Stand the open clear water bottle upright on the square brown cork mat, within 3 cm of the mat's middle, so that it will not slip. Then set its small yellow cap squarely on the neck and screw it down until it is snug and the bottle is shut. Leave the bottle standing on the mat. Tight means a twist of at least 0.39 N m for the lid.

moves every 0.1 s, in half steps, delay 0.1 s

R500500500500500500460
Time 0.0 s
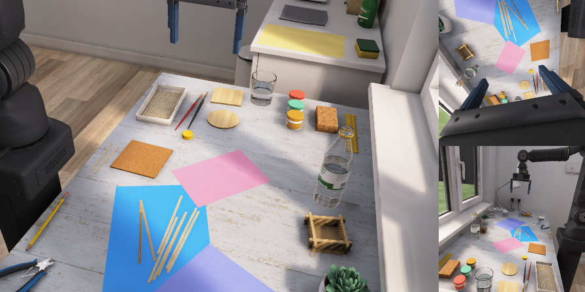C537 R503577435500600500403500525110

R508502499500496500460
R522506501500490500460
R544512500500478500460
R569516499500466500470
R591522500500454500500
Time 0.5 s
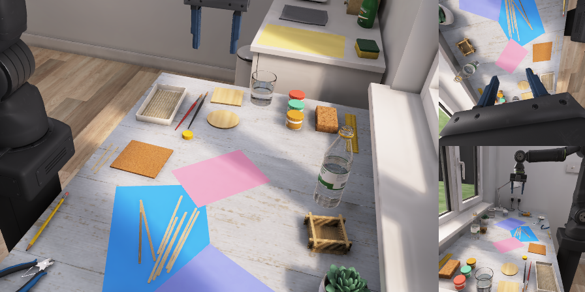C537 R509579435500600500401500514050

R605526500500448500500
R613528500500444500500
R615528500500444498500
R613526500500444498500
R615528500500444498500
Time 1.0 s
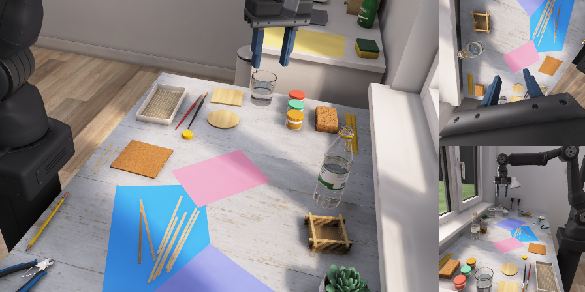C537 R537585435500600500406500466048

R613532500500444500500
R609534501500446500500
R607540501500446498500
R605544498500444498500
R595554499500446498500
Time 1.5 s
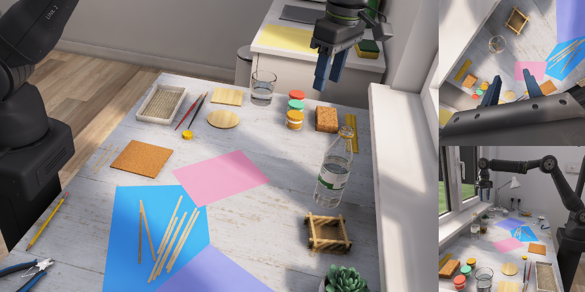C537 R567594435500600500435500424048

R577562501500452498500
R550556501500462498500
R524544499500474500500
R506522499500486500500
R502512500
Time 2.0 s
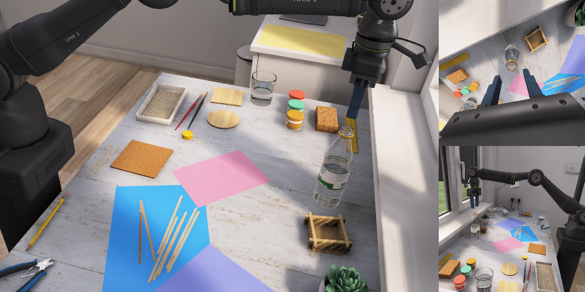C537 R581608435499600500465500406048

hold
R500500500
hold
hold
R500502500
R498510500
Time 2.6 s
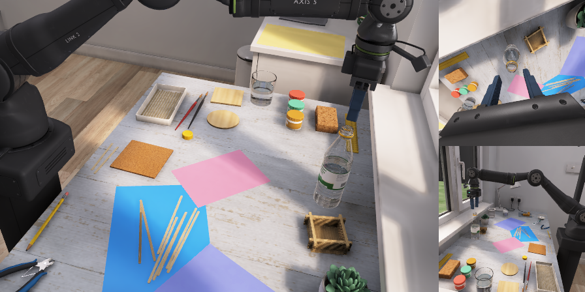C537 R581609435500600500466500406048

R498520500500500498500
R498538500
R500552500
R500554500
R500544500
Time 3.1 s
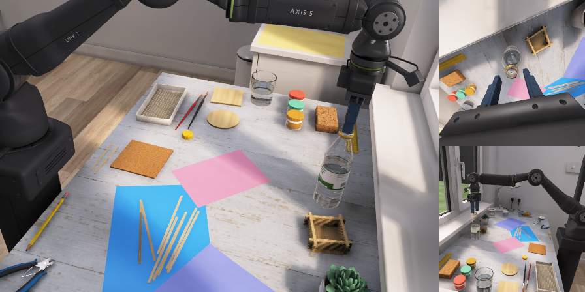C537 R581618435500600500466500406048

R500532500
R500522500
hold
hold
hold
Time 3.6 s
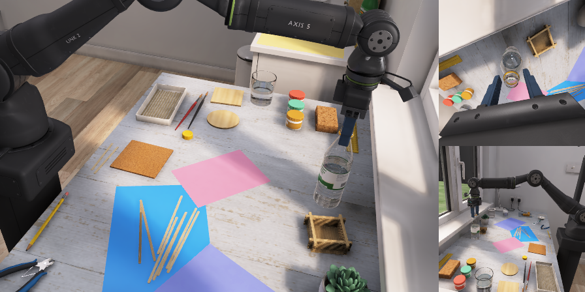C537 R581624435500600500466500406048

R500500500500500500472
hold
hold
hold
hold
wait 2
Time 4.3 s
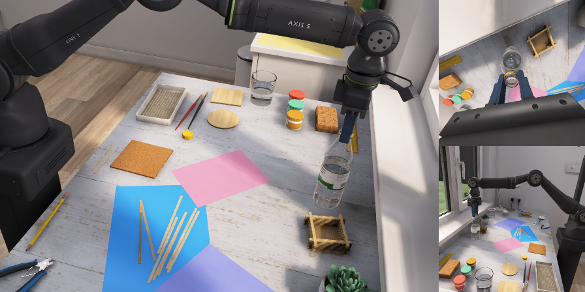C537 R581624435500600500466500406027

hold
hold
hold
R500490500
R498478500
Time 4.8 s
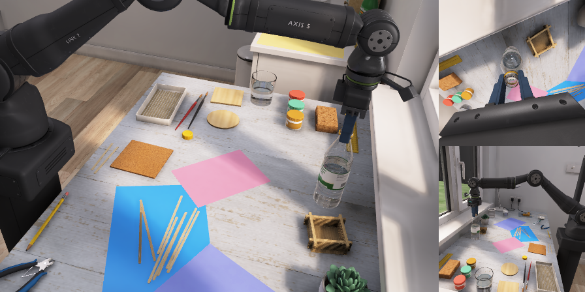C537 R581624435500600500466500406027

R492460503500498498500
R477450507500496498500
R450450513500494500500
R425464520
R406480525500494500500
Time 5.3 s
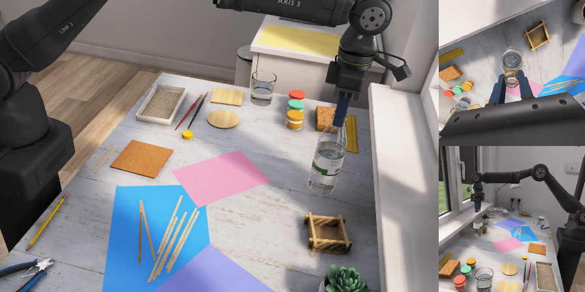C537 R573614437501600500468500405027

R395492528500494500500
R393498528500494502500
R395498526500494502500
R393498528500494502500
R393498528500494502500
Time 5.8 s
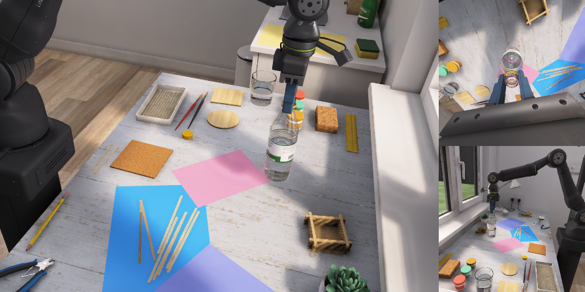C537 R546613444501600500473500404027

R395498528500494502500
R393498528500494500500
R395498528500494500500
R391498529
R393498528502494502500
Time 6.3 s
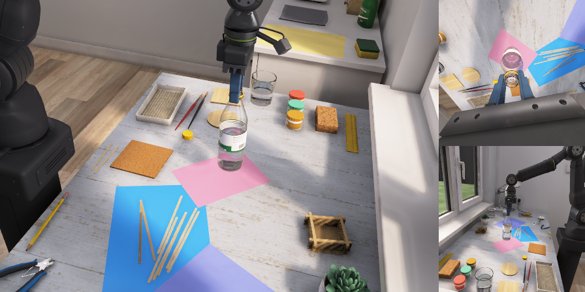C537 R515613453501600500479500402027

R395498526502492502500
R395498528500492502500
R395498528500492500500
R393498528500494500500
R395500526500494500500
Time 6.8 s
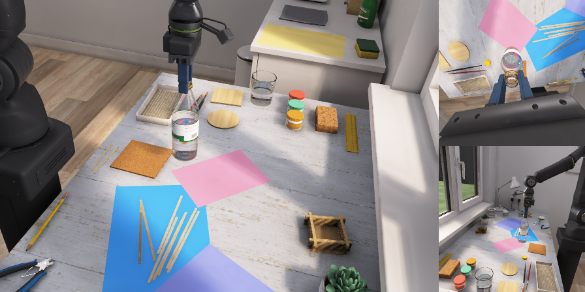C537 R490613459501600500485500401027

R399504526500494502500
R408508526500494502500
R431520519
R450530511500496500500
R475530507
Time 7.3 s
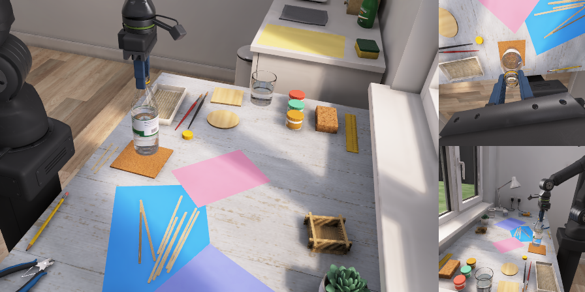C537 R466617465501600500490500400027

R489522505
R500512502
hold
hold
hold
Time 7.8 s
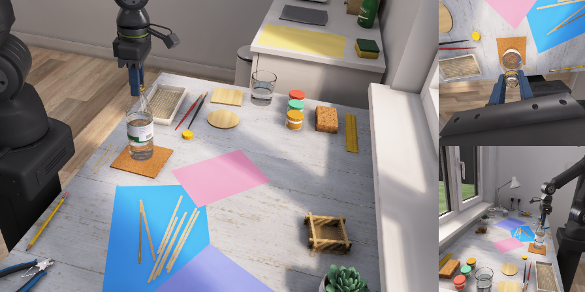C537 R465621466501600500491500400027

hold
R500502500
R500506500
R500508500
R500508500502500502500
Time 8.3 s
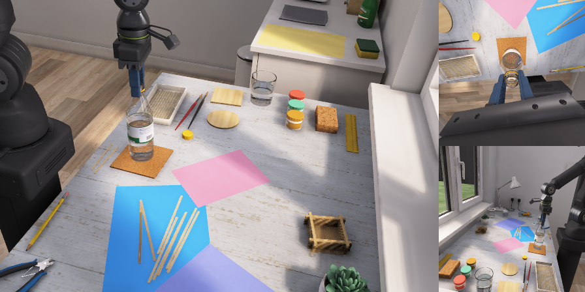C537 R465622466501600500491500400027

R500506500
R500506500500500500521
hold
hold
hold
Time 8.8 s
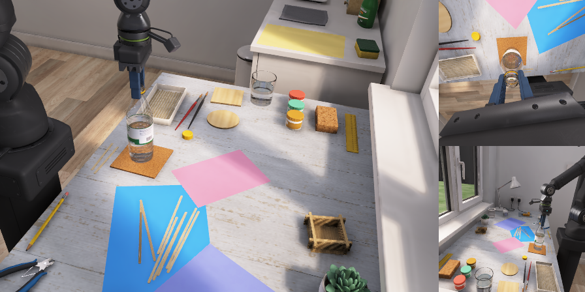C537 R465623466500600500491500400029

hold
hold
hold
hold
R500486500
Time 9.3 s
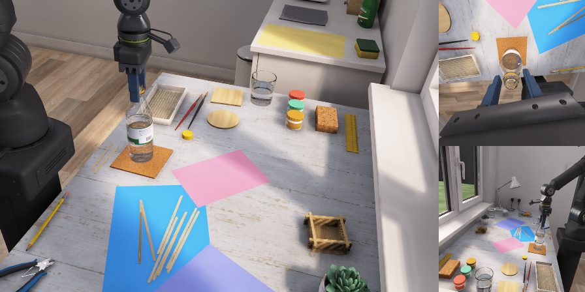C537 R465623466500600500491500400048

R500470500
R505448507
R516436518
R538450544
R561476567
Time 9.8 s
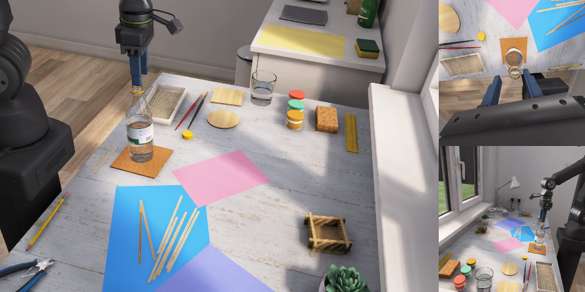C537 R467612469501600500491500400048

R570510578
R566536576
R554568562
R540590546
R530604532
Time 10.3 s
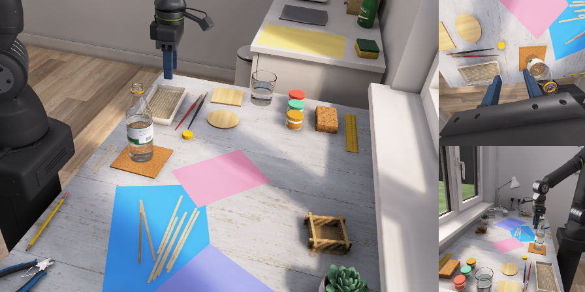C537 R483620487500600500491500400048

R521610523
R516610516
R516610516
R514600516
R512584514
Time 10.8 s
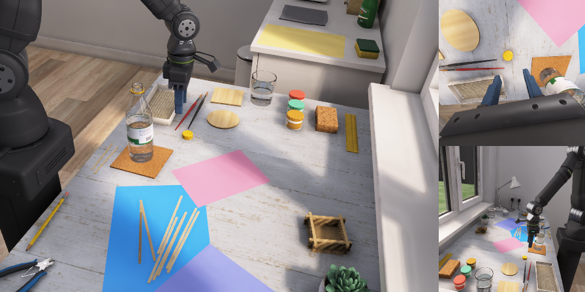C537 R489651493500600500491500400048

R509562511
R507538507
R504518503
R500506500
hold
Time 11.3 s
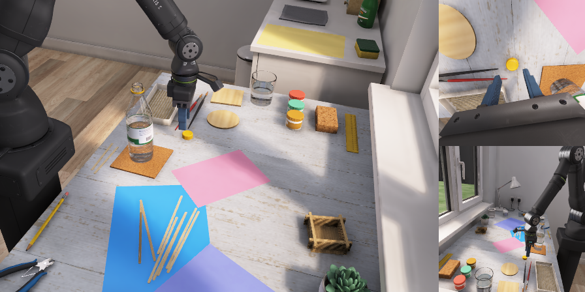C537 R490661495500600500491500400048

R500500500
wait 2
R505510497
R511522495
R513536494
R513542496
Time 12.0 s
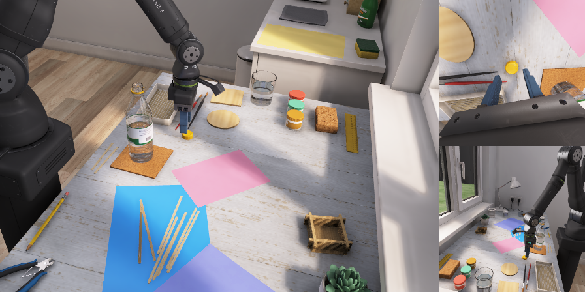C537 R492664494500600500491500400048

R508538497
R504524499
R500512500
hold
hold
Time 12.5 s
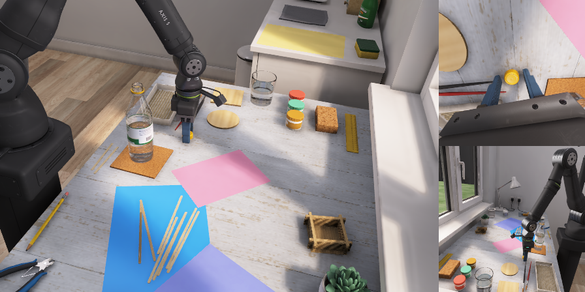C537 R493671493500600500491500400048

R500500500498498500460
R500500500498498500460
R500500500500500500460
hold
R500500500500500500469
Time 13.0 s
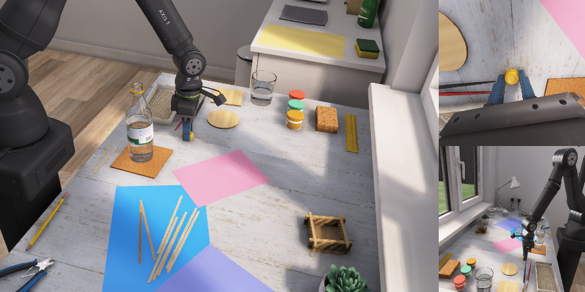C537 R493671493500600500491500400031

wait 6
R500488500
R498472498
R496450497
R495432495
R491412491
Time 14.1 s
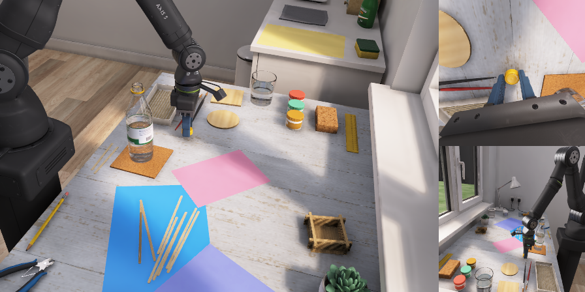C537 R493665493500600500491500400030

R488400486
R484396484
R482396483
R482396483
R482396483
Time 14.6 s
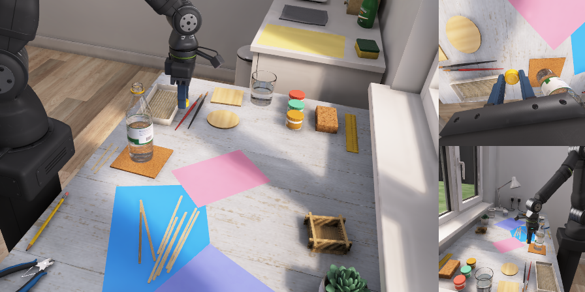C537 R489639490501600500491500400030

R479396479
R471406474
R457420460
R441438445500502502500
R430464436
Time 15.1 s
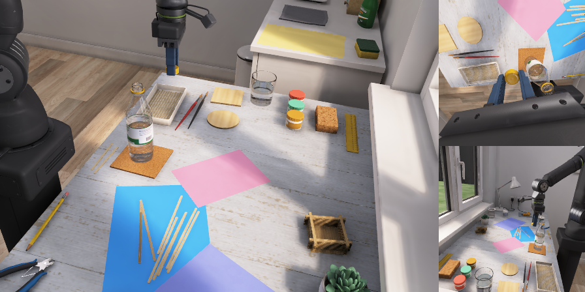C537 R482614483501600500491500400030

R429488432
R440508441500500500500
R455520457
R473526476
R489524490
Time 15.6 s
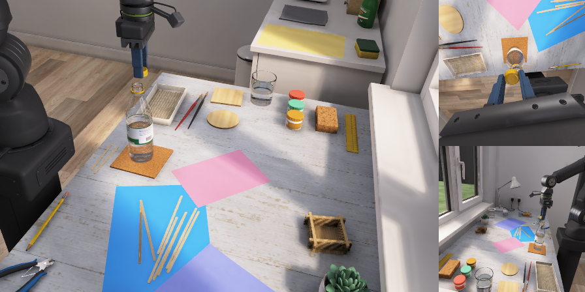C537 R466611468500600501490501400030

R498514498
hold
R500500500
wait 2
R502502500
R502508498
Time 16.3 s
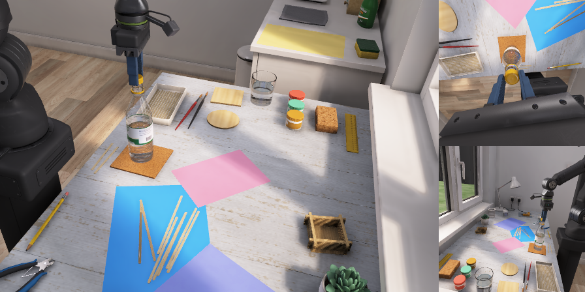C537 R464614466500600500490500400030

R502510498500504500500
R500510500500508500500
R500508500500518500500
R500506500500528500500
R500504500500538500500
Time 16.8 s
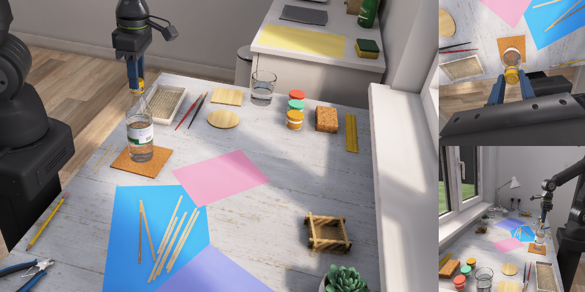C537 R464616466500600500481500402030

R500506500500546500500
R500504500500550500500
R500504500500550500500
R500502500500536500500
R500502500500518500500
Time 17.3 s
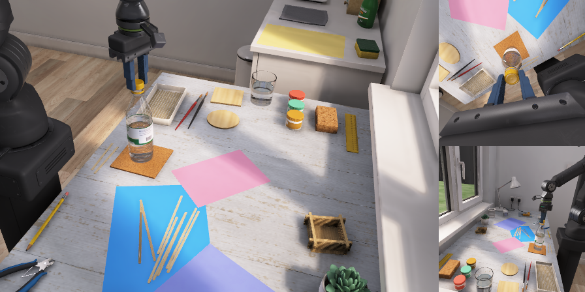C537 R464617466500600500443500418030

hold
hold
hold
R500508500500516500500
R500516500500536500500
R500514500500568500500
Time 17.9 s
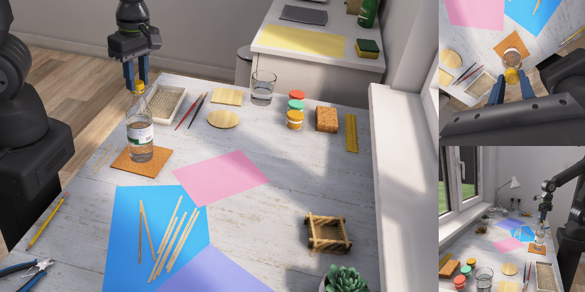C537 R464618466501600500436500423030

R500514500502598500500
R500514500502612500500
R500514500500616500500
R500514502500616498500
R500514500500618498500
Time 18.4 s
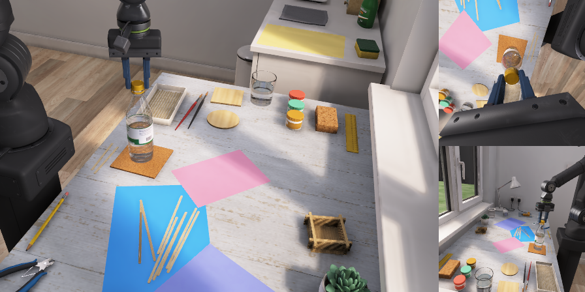C537 R464618466500600500400500495030

R500514500500614498500
R500514500500614498500
R500514500500616498500
R500512500500616498500
R500512500500616500500
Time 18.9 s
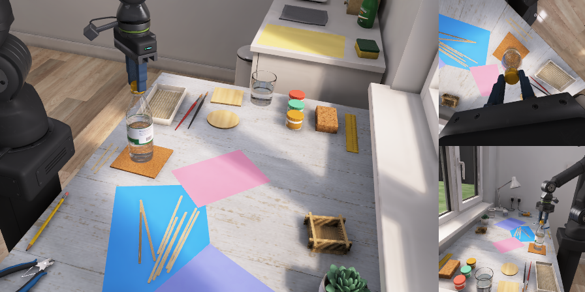C537 R464618466500600500447500584030

R500512500500614500500
R500512500500614498500
R500512500500616498500
R500512498500614500500
R500512498500612500500
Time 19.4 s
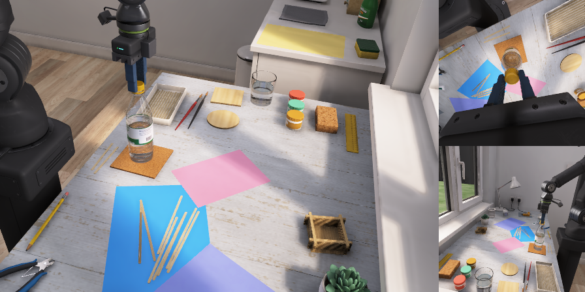C537 R464618466500600500546500589030

R498518500500588500500
R498524500498556500500
R498526500498526500500
hold
R498526498500502500500
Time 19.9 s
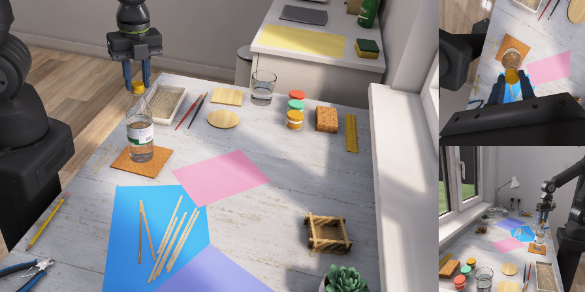C537 R464618466500600500591500542030

hold
hold
R496532499500508500500
R494536501500518500500
R494536501500534500500
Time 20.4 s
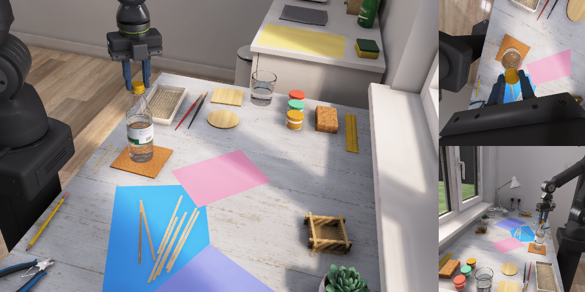C537 R464619466500600501592499539030

R494536499500548502500
R496536499500562502500
R496536499500570502500
R496536499500572502500
R494536499500572502500
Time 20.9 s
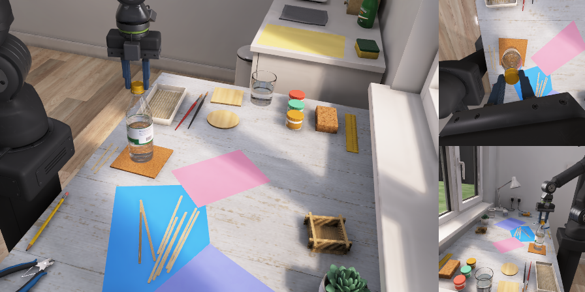C537 R464619467501600500599499488030

R494536499500572502500
R494536499500572502500
R494536499502574502500
R496536499502572500500
R496536499500556502500
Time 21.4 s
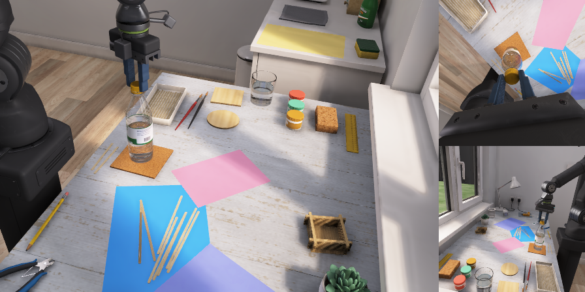C537 R464619467501600500577500436030

R494536499500538502500
R494536499500528502500
R500500500500490500500
hold
hold
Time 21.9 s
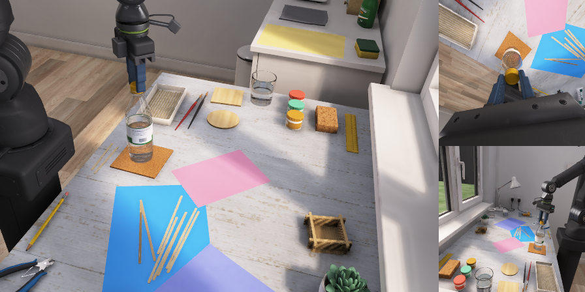C537 R464618467501600500558499419030

hold
hold
R500500500500500500520
hold
hold
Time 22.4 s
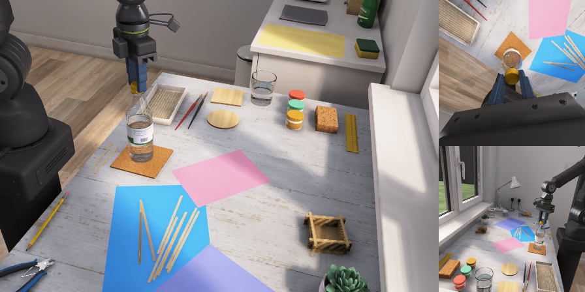C537 R465619467501600500562499421030

hold
hold
hold
R500492500
R500480500
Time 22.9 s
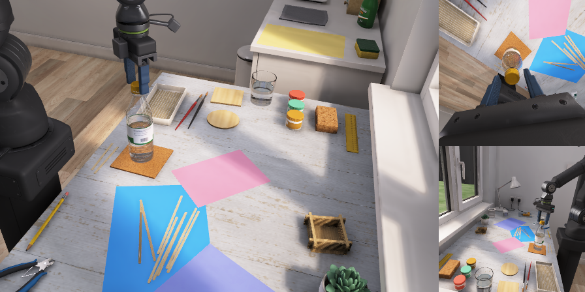C537 R464619467501600500562499421050

R500460500500500500520
R500438500
R500422500
R498418500
R498428500
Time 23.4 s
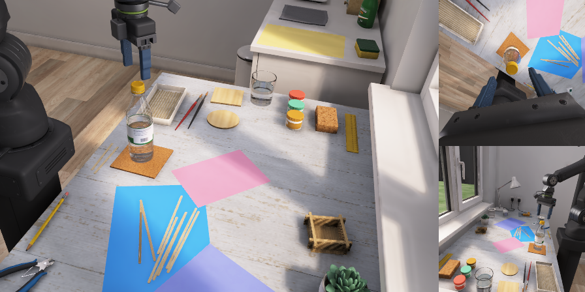C537 R464604467501600500562499421070

R500444500
R502466500
hold
hold
hold
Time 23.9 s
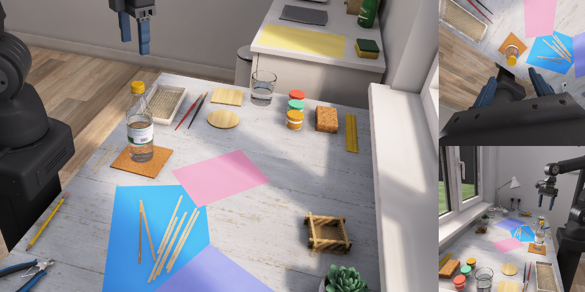C537 R464594467501600500562499421070

hold
hold
hold
hold
hold
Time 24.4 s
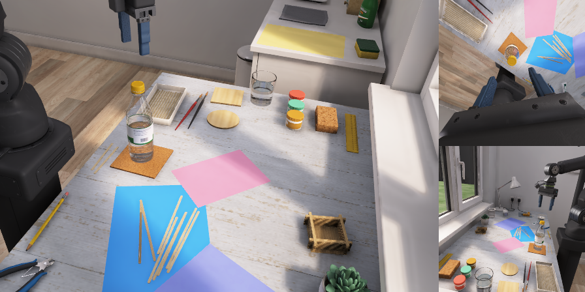C537 R464594467501600500562499421070

hold
hold
hold
hold
hold
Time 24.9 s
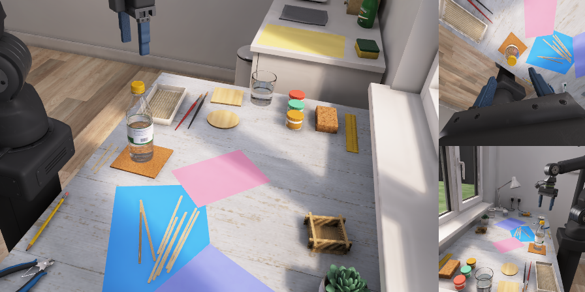C537 R464594467501600500562499421070

done
